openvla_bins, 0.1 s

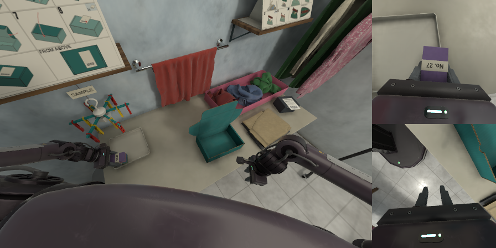R 298 248 601, -1 57 82, 21 -80 56, 30. L -391 208 723, 49 38 78, 27 79 -55, 52. Base. Head 10 55. Camera 761, 0 -57 -82

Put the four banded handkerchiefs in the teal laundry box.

128 128 128 128 128 128 70 142 136 119 128 128 125 97 128 128 128 128 128
